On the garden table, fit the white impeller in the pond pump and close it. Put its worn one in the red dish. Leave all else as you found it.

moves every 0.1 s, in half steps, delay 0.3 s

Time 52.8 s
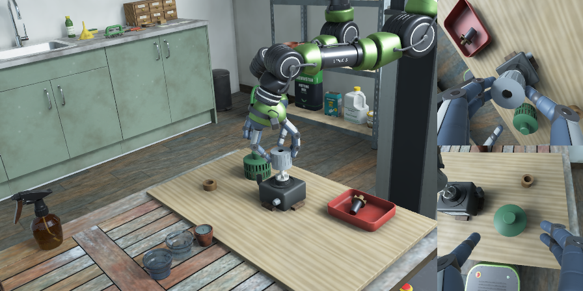C524 R523627542465586461426500567100t500441645i512558647m488558646e600573626 L529618496523597501403523496044t500530645i512470646m488469646e616557522

L503540499
L503536499
L503532499500502500500
L502522501500532500500
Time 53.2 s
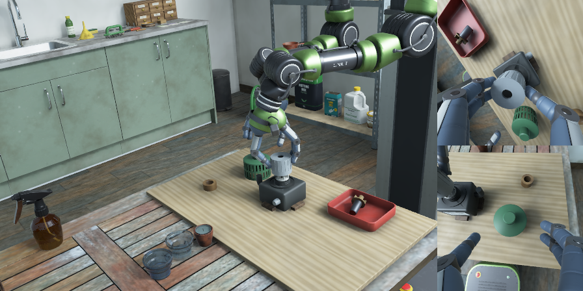C524 R523626542465585461426500567100t500441645i512558647m488558646e600573626 L529623496523597501403523496044t500530645i512470646m488469646e616556522

L503512504500568500500
L503504506499602502500
L506500506502622501500
L506500506502632501500
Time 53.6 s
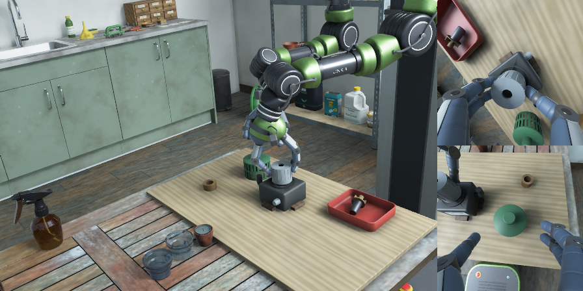C524 R523626542465585461426500567100t500441645i512558647m488558646e600573626 L529629496523597497404523513044t500530645i512469647m488469647e614555521

L506502506503634499500
L507502504500634500500
L508500502500634500500
L508500502500634500500
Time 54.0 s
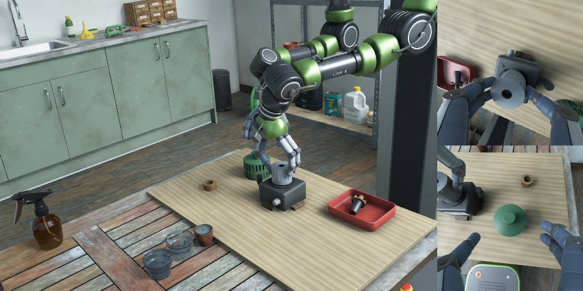C524 R523627542465586461426500567100t500441645i512558647m488558646e600573626 L529629496514597482439522576044t500530645i512469647m488469647e613554520

L509500500501632498500
L507500499499632497500
L508500498499634497500
L506500497498634499500
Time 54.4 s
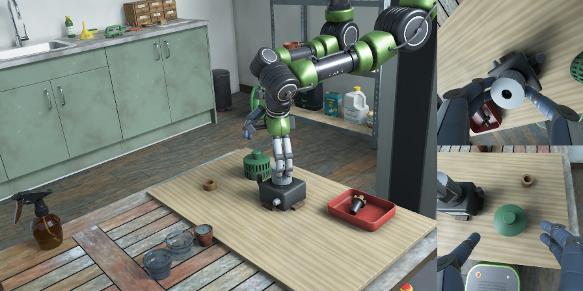C524 R523626542465585461426500567100t500441645i512558647m488558646e600573626 L530629496496597478513523596044t500530645i512469647m488469647e610551519

L506500497500634500500
L505500496500632500500
L503500495498632499500
L503500495498634499500
